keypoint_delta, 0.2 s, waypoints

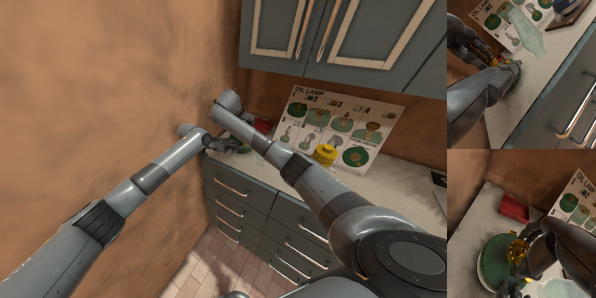R 93 436 633, 0 100 1, 81 -1 59, 54, tips 16 11 124, 27 81 125, 6 82 125, -14 43 56. L -7 505 513, 10 99 8, -83 13 -54, 29, tips 58 -103 74, 34 -145 95, 6 -153 101, -22 -144 97. Base. Head -17 41. Camera 530, 0 66 75, 100 0 0

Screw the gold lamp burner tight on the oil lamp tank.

R501502504513500477484501517t500497500i500503500m500504500r500500500 L504514505497497494473506478t500500500i500501501m500525521r500500501 B500500500 E498500
